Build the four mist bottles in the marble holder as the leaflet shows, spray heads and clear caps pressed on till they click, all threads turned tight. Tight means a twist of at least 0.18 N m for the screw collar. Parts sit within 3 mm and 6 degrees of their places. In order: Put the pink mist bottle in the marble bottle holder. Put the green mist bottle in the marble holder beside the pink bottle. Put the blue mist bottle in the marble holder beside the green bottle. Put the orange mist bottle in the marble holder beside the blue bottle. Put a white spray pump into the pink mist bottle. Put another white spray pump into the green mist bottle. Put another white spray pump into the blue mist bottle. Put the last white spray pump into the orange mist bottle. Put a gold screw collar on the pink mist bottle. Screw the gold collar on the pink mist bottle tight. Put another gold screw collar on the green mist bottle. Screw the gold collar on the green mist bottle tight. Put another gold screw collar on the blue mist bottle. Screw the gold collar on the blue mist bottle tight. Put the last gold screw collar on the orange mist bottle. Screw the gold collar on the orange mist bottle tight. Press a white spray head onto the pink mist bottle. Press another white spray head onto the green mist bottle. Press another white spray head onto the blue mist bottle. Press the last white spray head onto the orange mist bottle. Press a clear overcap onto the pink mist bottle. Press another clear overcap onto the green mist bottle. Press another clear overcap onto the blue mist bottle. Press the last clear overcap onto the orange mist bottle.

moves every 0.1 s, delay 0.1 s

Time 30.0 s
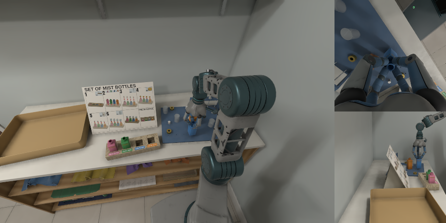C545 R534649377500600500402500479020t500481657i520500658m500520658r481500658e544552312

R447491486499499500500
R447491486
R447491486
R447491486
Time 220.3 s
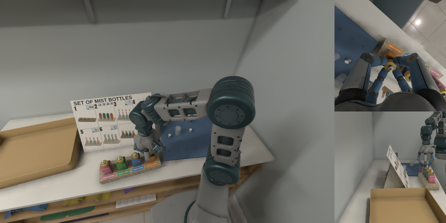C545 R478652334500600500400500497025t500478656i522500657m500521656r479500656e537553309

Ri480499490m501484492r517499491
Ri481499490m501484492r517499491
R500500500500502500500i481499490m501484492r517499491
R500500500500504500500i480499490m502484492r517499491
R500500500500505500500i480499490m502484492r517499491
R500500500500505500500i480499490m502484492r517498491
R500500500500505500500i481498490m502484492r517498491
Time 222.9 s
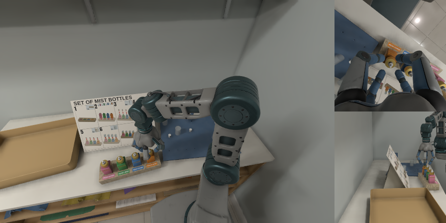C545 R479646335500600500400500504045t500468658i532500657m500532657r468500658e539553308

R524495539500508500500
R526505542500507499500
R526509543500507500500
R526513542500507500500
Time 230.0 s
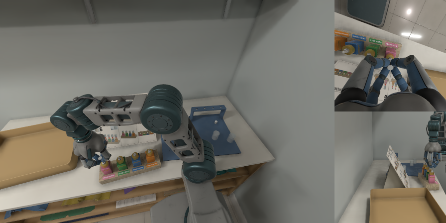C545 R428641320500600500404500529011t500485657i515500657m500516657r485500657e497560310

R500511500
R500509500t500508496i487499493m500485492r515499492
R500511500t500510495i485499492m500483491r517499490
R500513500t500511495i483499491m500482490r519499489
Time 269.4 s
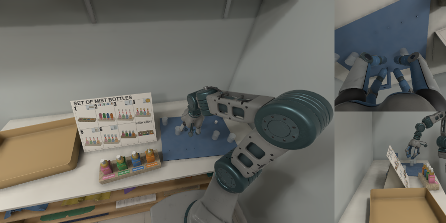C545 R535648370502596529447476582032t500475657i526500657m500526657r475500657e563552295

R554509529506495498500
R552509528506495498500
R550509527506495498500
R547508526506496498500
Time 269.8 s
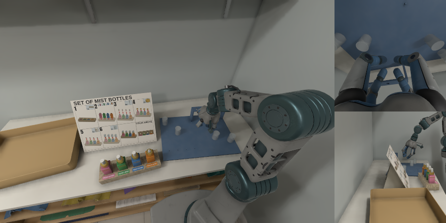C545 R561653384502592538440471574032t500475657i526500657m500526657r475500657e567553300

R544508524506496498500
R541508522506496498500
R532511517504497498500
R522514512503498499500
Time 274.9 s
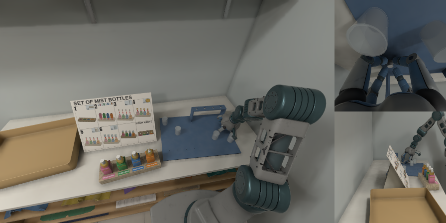C545 R594673391503588547433467567029t500476657i523500657m500524658r476500658e581561315

R500491500i503500501
R500483500498500500500i502500500
R500482501492500500500
R500486503486500501500t500501500i499500500
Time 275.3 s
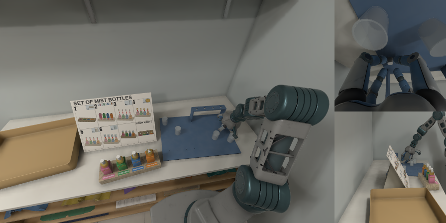C545 R594668391503589545433468567032t500474658i526500658m500525658r475500658e579559313

R500489504483500501500i499500500
R500490503483500501500
R499492503483500500500
R499494504484500500500
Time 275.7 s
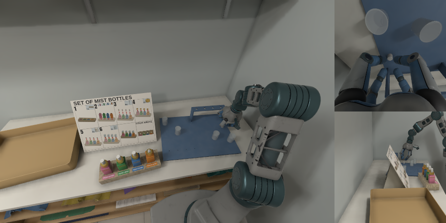C545 R594663392501597522434484573032t500475658i525500657m500525658r475500658e578561320

R499497505486500501500
R499499504489500501500
R500500502493500500500
R500501501495500500500
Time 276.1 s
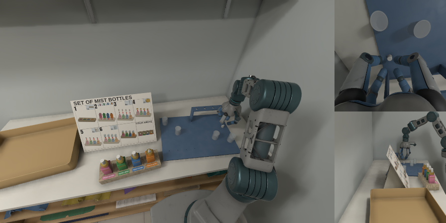C545 R593662393500600505434496575031t500475658i525500657m500525658r475500658e577564327

hold
R499500501498500500500
hold
hold
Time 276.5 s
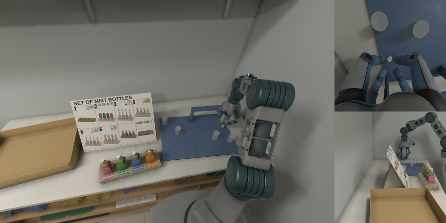C545 R593662393500600500434500575031t500475658i525500657m500525658r475500658e577566330

hold
hold
hold
R501508500500497500500
R502517501500494500500e505508504
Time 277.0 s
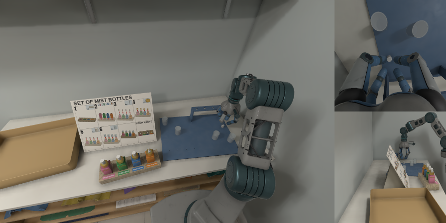C545 R593664393500600500432500574031t500475658i525500657m500525658r475500658e577566331

R502522501500494500500
R502522500500496500500
R501519500
R501514500
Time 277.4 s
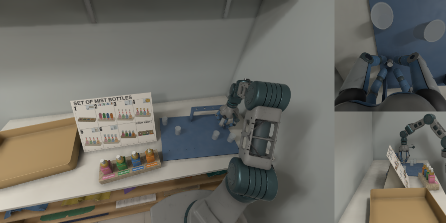C545 R594673393500600499428500569031t500475658i525500657m500525658r475500658e579570334

R500507500
hold
hold
R500500500
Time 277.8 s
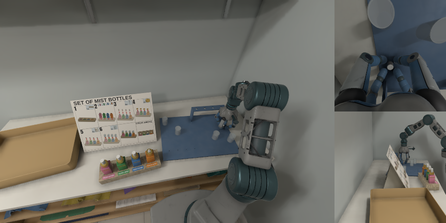C545 R594674393500600500428500569031t500475658i525500657m500525658r475500658e579571335

Rt500507500i494500500m500494500r506500500
Rt500513500i488500500m500488500r512500500
Rt500509500i491500500m500490500r510500500
Rt500506497i491500496m500491496r510500496
Rt500510494i484500491m500484491r516500491
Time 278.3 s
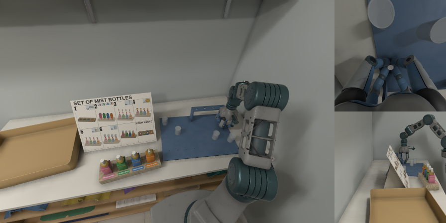C545 R594674393500600500428500569014t500484658i517500658m500517658r483500658e579571335

Rt500514492i480500488m500478487r520500488
R500498500t500513493m500480488
R498489499m500480489
R494479497
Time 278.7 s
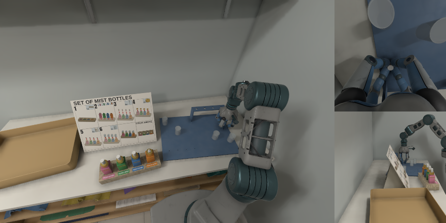C545 R594673393500600500428500569011t500486656i515500656m500516657r485500657e578570334

R479475490
R465477483
R456480479500499500500
R453483477
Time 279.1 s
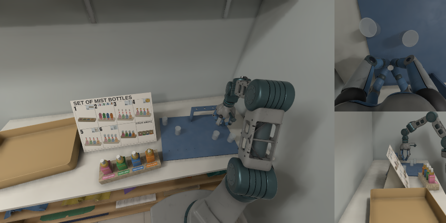C545 R581663387500600500428500569011t500486656i515500656m500516657r485500657e572562325

R450485476
R448485475499500500500
R445484473
R443483472
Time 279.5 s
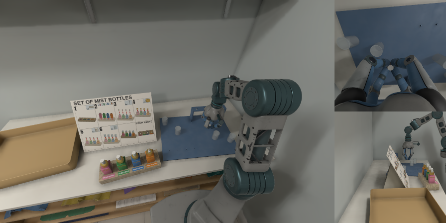C545 R562657378500600501428500569011t500486656i515500656m500516657r485500657e565557317

R443482471e489492476
R443483470e492494478
R443483470
R442483470
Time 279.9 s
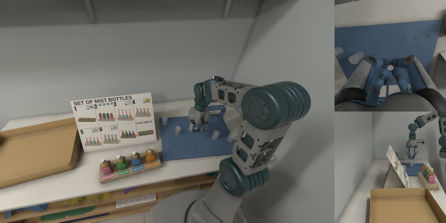C545 R535649365500600501428500569011t500486656i515500656m500516657r485500657e559553304

R443483470
R444483469
R445484469
R446484470
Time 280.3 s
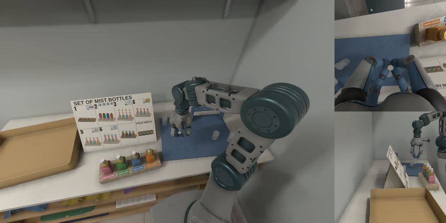C545 R514643354500600500428500569011t500486656i515500656m500516657r485500657e556552301

R449485471
R452486473
R454486474
R458488476
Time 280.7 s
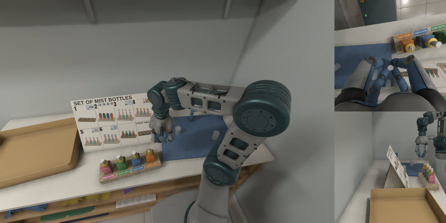C545 R490636340500600500428500569011t500486656i515500656m500516657r485500657e549552303

R466494480
R475502486
R486507492
R494508497
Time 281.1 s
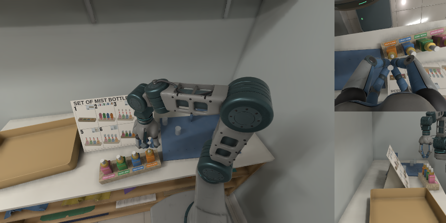C545 R479635334500600500428500569011t500486656i515500656m500516657r485500657e543552306

R499507499
R500505500
hold
Rt500511494m500479488
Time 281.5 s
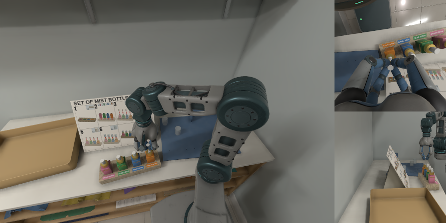C545 R478638334500600500428500569011t500486656i515500656m500516657r485500657e542552306

hold
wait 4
R500509500
R500517500
R500517500
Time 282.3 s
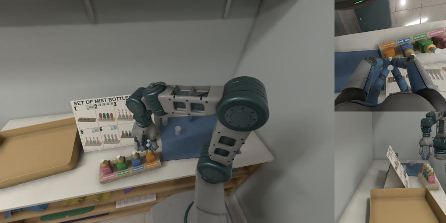C545 R478640334500600500428500569011t500486656i515500656m500516657r485500657e541552307

R500513500
R501511500
R500510500
R500511500
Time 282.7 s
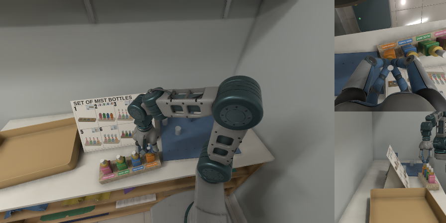C545 R478645334500600500428500569011t500486656i515500656m500515657r485500657e539552307

R500512500
Rt500511495i482499490r519499489
Rt500512494i481500490m500481489
R500504501
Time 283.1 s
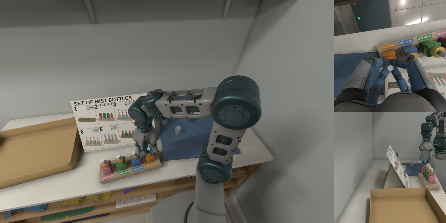C545 R478646334499600500428500569010t500486656i515500656m500515656r485500656e539552308

R501501501
R501500500
hold
R500501500
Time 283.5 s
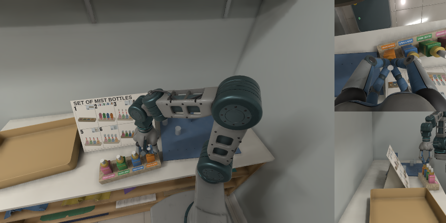C545 R478646334500600500428500569011t500486656i515500656m500515656r485500656e539552307

hold
Rt500509495i485500492m500485492r515500492
Rt500503499i495500498m500495498r505500498
Rt500499500i501500500m500501500r499500500
Rt500497500i503500500m500503500r497500500
Rt500495500i505500500m500505500r495500500
Rt500482500i518500500m500518500r482500500
Rm500516500
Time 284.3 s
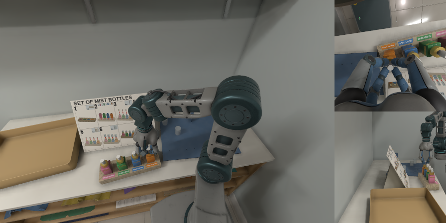C545 R478646334500600500428500569021t500480657i520500657m500520657r480500657e539552307

Rt500489500m500511500r488500500
Ri505500500
Rt500499501
R500498500
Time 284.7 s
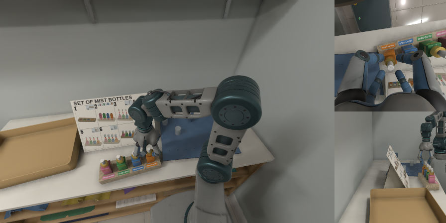C545 R478646334500600500428500569048t500466657i534500657m500534657r466500657e539552307

R500487500
R502478503
R512479515
R523488528
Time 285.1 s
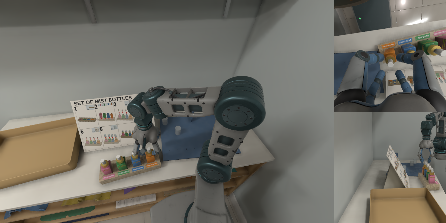C545 R479640335500600500427500569049t500466658i535500657m500534657r466500657e542552306

R531500537
R534510541
R534514542
R534514542
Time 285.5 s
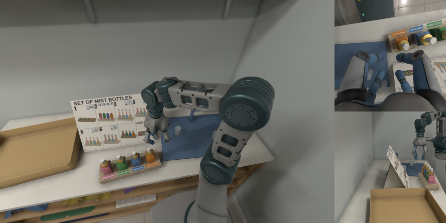C545 R493641351500600499427500569049t500466658i535500657m500534657r466500657e545552308

R534514542
R535515542e503505518
R534515541e504507521
R532514539
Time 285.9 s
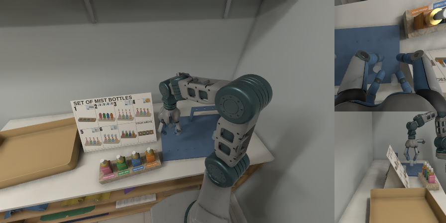C545 R508647368500600499427501569049t500466658i535500657m500534657r466500657e546554316

R525515532
R518517522
R510515512
R503512505
